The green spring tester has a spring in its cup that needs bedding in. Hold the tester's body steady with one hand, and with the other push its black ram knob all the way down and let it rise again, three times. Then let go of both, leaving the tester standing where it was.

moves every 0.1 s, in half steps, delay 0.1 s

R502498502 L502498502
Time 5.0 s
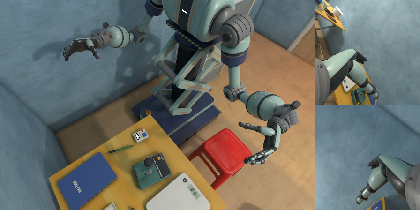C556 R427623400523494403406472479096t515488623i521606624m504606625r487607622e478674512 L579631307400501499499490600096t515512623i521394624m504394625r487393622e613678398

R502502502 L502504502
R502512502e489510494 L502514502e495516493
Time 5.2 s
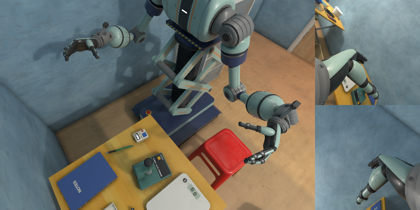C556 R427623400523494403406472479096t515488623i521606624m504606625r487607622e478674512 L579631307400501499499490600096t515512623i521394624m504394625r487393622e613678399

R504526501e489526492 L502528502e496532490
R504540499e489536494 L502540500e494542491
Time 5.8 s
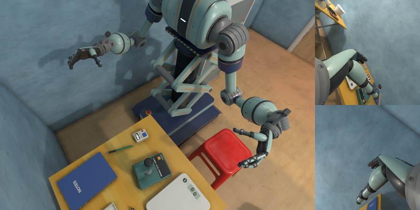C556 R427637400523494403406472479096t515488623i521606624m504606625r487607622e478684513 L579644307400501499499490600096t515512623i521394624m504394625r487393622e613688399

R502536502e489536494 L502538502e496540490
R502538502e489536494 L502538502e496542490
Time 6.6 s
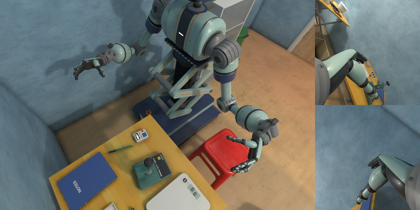C556 R427653400523494403406472479096t515488623i521606624m504606625r487607622e477702513 L579661307400501499499490599096t515512623i521394624m504394625r487393622e613706399

R502498502
hold
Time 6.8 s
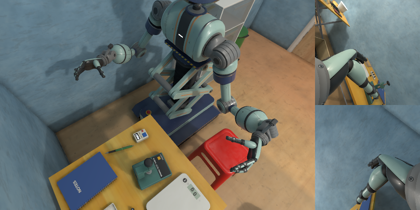C556 R427653400523494403406472479096t515488623i521606624m504606625r487607622e477704512 L579661307400501499499490599096t515512623i521394624m504394625r487393622e613709398

hold
hold
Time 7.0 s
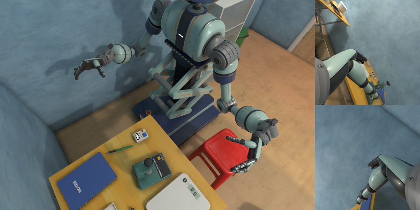C556 R427653400523494403406472479096t515488623i521606624m504606625r487607622e477703512 L579661307400501499499490600096t515512623i521394624m504394625r487393622e613708398

R517496479503498508500 L485500494495508497500
R533492456506494513500 L464500488493516493500
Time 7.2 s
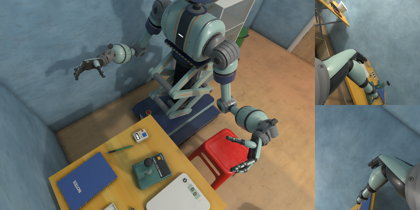C556 R427653399523494403407471479096t515488623i521606624m504606625r487607622e477703512 L579661307400501500500491600096t515512623i521394624m504394625r487393622e613708398

R547488438509490519500 L444500481490524489500
R555486426512488524500 L431500477488528486500
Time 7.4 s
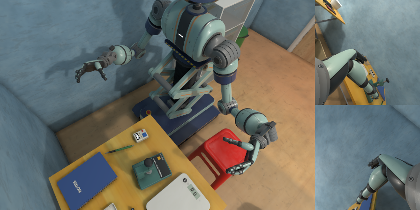C556 R432653393527498404409466476096t515488623i521606624m504606625r487607622e476703509 L573661306400505507507494600096t515512623i521394624m504394625r487393622e613707395

R560486419512488526500 L427500477487530484500
R562486419510488525500 L427500477488530486500
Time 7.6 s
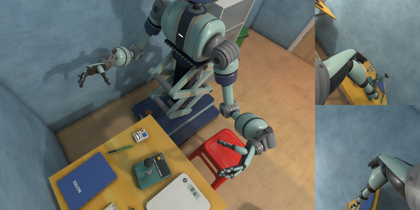C556 R438651384531506405414459470096t515488623i521606624m504606625r487607622e473702504 L565661303402511518518498598096t515512623i521394624m504394625r487393622e614706388

R560486419512488524500 L427498475488530486500
R560484421512488524500 L427498477488528486500
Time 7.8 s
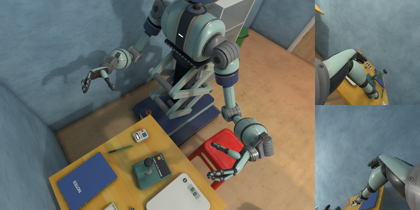C556 R445650375534512407420453464096t515488623i521606624m504606625r487607622e471700497 L557662301406517529530501595096t515512623i521394624m504394625r487393622e614703381

R560484419512488526500 L425498478487528484500
R560486419512490526500 L425500478487530484500
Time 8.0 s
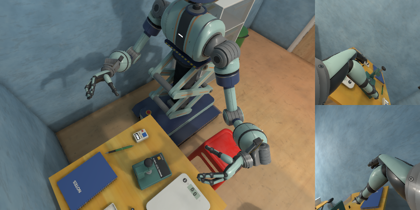C556 R451649366537520409426447458096t515488623i521606624m504606625r487607622e469697489 L549662299411524538540503591096t515512623i521394624m504394625r487393622e613699373

R560486419512490524500 L425498478486530486500
R560484421512488524500 L425498478486530486500
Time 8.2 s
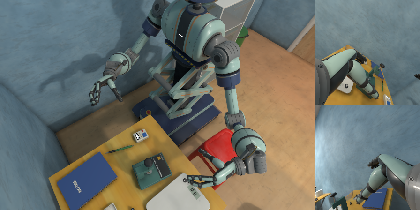C556 R458648357538528412434442453096t515488623i521606624m504606625r487607622e467694482 L541662296418532548552505586096t515512623i521394624m504394625r487393622e612695364

R560484421512488526500 L424498480488528486500
R560484421512488526500 L424496480488528486500
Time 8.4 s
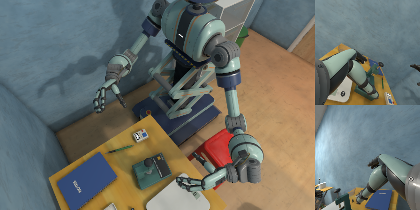C556 R464647348539536415442438447096t515488623i521606624m504606625r487607622e465689474 L533662294426539555562506579096t515512623i521394624m504394625r487393622e608690356

R562486419512488524500 L424498480486530486500
R560486421510488525500 L424498480486528486500
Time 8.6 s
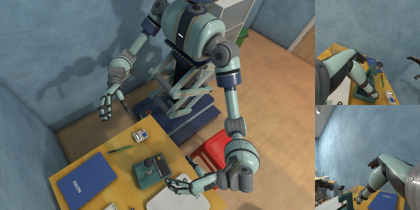C556 R471645339539543419451435442096t515488623i521606624m504606625r487607622e463683466 L524663291435545561570506571096t515512623i521394624m504394625r487393622e604683348

R560484421510488525500e490418427 L422496480486528486500
R561482423512490524500e483398432 L424496482486528486500
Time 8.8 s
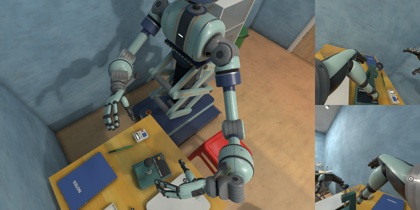C556 R478645330539550423460434437096t515488623i521606624m504606625r487607622e463677458 L516663289445552565578505562096t515512623i521394624m504394625r487393622e597677341

R554484431510492523500e482390440 L431496485488526486500
R547486440509492519500e491392447 L440496489488522488500
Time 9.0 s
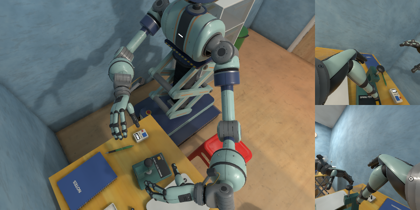C556 R484643321536557426469433433096t515488623i521606624m504606625r487607622e462666450 L508664286456558568585503553096t515512623i521394624m504394625r487393622e588669336

R535490456506494515500e497406458 L454496493491516491500
R527490469504496512500e501424469 L467496497493512495500
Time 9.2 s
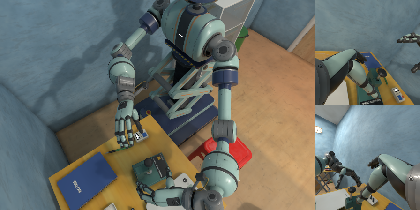C556 R489642315535562429476433430096t515488623i521606624m504606625r487607622e461655444 L503664285464562569589501546096t515512623i521394624m504394625r487393622e579661332

R516494485503498506500e503454481 L484496503
Re503482491 L497496505498502498500
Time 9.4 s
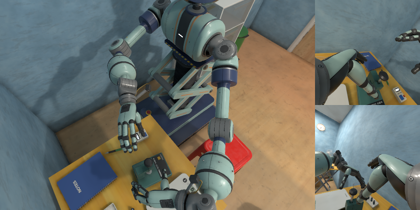C556 R491642312533564431479433428096t515488623i521606624m504606625r487607622e461647441 L500663284468564570591500542096t515512623i521394624m504394625r487393622e573656331

hold
hold
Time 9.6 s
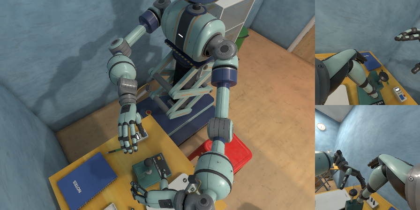C556 R491642312533564431479434428096t515488623i521606624m504606625r487607622e461646440 L500663284469565570591500541096t515512623i521394624m504394625r487393622e572655331

hold
hold
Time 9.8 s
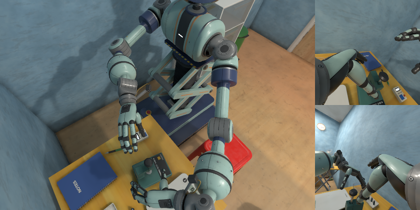C556 R491642312533564431479434428096t515488623i521606624m504606625r487607622e461646440 L499663284469565570591500541096t515512623i521394624m504394625r487393622e572655331

R507500505
R509500507
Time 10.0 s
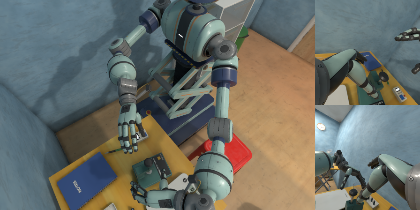C556 R491642312533564431479434428096t515488623i521606624m504606625r487607622e461646440 L499663284469565570591500541096t515512623i521394624m504394625r487393622e572655331

R509500505 L505498505
hold
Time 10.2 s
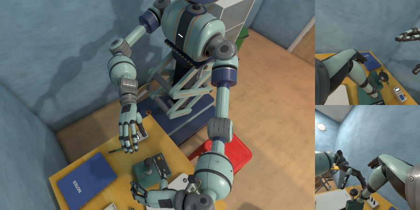C556 R491642312533564431479434428096t515488623i521606624m504606625r487607622e461646440 L499663284469565570591500541096t515512623i521394624m504394625r487393622e572655331

R505500503500498500500 L503498506
hold
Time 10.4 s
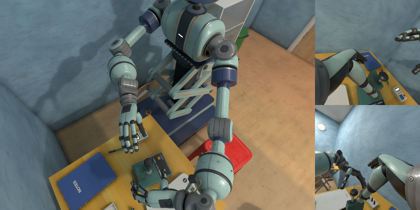C556 R492642312533564431479434428096t515488623i521606624m504606625r487607622e461647440 L500663284468565570591500541096t515512623i521394624m504394625r487393622e572655331

R508500499 L502504510t500498501i500502501m500502500r500503500
R520504487e515482481 L498522527500498502500t500496501i500505501m500505500r500505500
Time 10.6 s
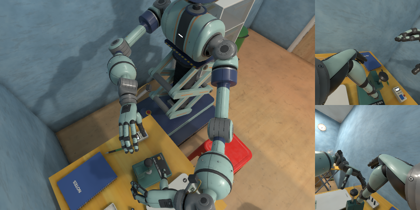C556 R491642312534564431479434428096t515488623i521606624m504606625r487607622e461646441 L500663284468565570591500541096t515512623i521394624m504394625r487393622e572655331

R530508473e524468472 L494536539t500496501m500505500r500505500
R535510464e532458462 L491542546t500495501i500505500m500505500r500505500
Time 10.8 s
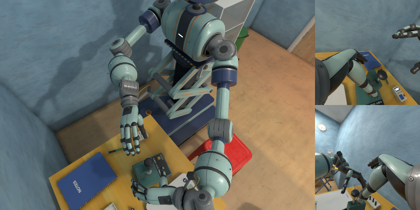C556 R494643309534564431479434428096t515488623i521606624m504606625r487607622e462645439 L499667288468565569591500542096t515509624i521398625m504397625r488397622e574659332

R533510464e536456462 L487538543500498500500t500494500i500505500m500505500r500505500
R526508474e533464468 L489528534i500505500m500505500r500505500
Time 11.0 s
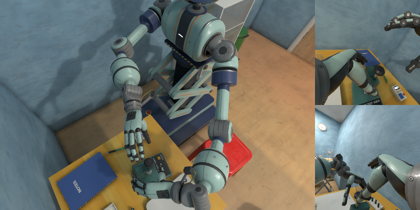C556 R497644304534564431480434428096t515488623i521606624m504606625r487607622e465641436 L497671292468565569591500542091t515506625i521401625m504400625r488400622e576665334

R520504483e527470477 L494516523t500496500i500505500m500505500r500505500
R513502494 Lt500495500i500505500m500505500r500505500
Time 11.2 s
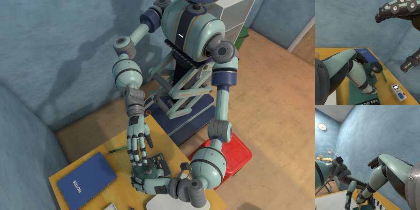C556 R499645301534564431480434428096t515488623i521606624m504606625r487607622e469638433 L496674295467565569590500543083t515502624i521405625m504403625r488403622e578669336

Lt500494500i500505500m500505500r500505500
L503498504i500501500m500505500r500505500
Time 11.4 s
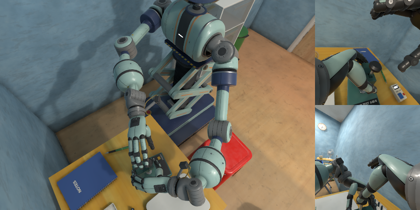C556 R500645300534564431480434428096t515488623i521606624m504606625r487607622e470636431 L496675296467565569590500543078t515500624i521407625m504406625r488406622e578670337

Lt500495500i500499500m500501500r500505500
Lt500495500i500499500r500500501
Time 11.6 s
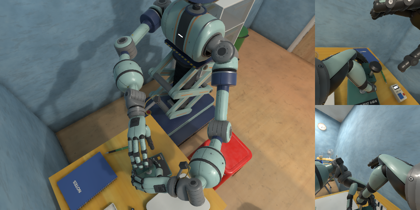C556 R500645300534564431479434428096t515488623i521606624m504606625r487607622e470636431 L495675296467565569590500543074t515496624i521407625m504408625r488408621e578670337

Lt500495500m500499500r500499500
R505502507 Lt500495500
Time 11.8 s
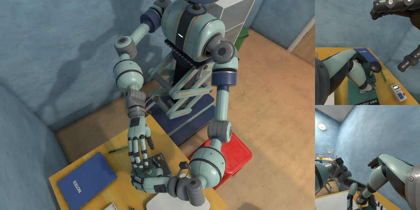C556 R500645300534564431479434428096t515488623i521606624m504606625r487607622e470636431 L495675296467565569590500543072t515493624i521407625m504407625r487408622e578670337

Lt500496500
Lt500499500i500502500m500501500
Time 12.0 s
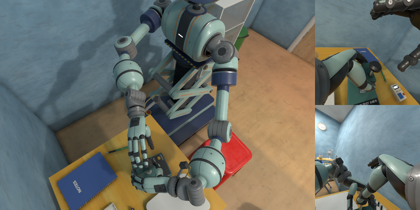C556 R500645300534564431479434428096t515488623i521606624m504606625r487607622e470636431 L496675296467565569590500543070t515492624i521406625m504406625r487407621e578670337

Lt500491500i500507501m500504500r500502500
Lt500484499i500511501m500506500r500503500
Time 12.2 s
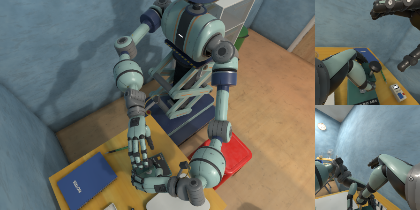C556 R500645300534564431479434428096t515488623i521606624m504606625r487607622e470637431 L496675296467565569590500543070t515491624i521407625m504406625r487407621e578670337

Lt501480498i500513501m500507500r500504500
Rt509505502i500504498m500501500 Lr500504500
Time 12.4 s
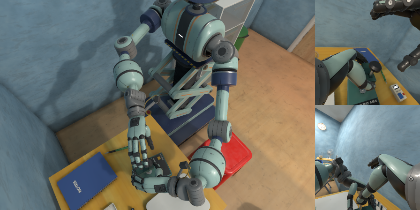C556 R500645300534564431479434428096t515488623i521606624m504606625r487607622e470637431 L496675296467565569590500543068t515490624i521408625m504407625r487407621e578670337

Rt540530500i501512494m500511498r500505499 Lt501480498i499513501m500507500r500504500
Rt558560485i504528483m500526493r498515494 Lr500505501
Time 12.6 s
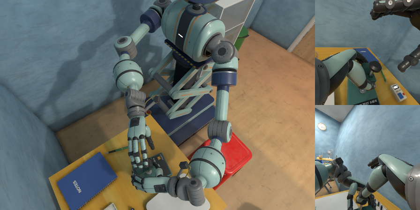C556 R500645300534564431479434428096t521491624i521606624m504607625r487607622e470637431 L496675296467565569590500543067t515490624i521408626m504407625r487408621e578670337

Rt547584465i505535474m500534486r497523488 Li500513500
Rt506586453i505529476m500530483r496526484
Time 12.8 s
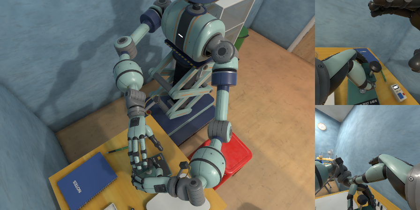C556 R500645300534564431479434428081t566528618i523623616m504625621r486617618e470637431 L496675296467565569590500543067t515490625i521408626m504408625r487408622e578670337

Rt482559465i502513487m501521484r497517488 Lr501503500
Rt483527484r498514488
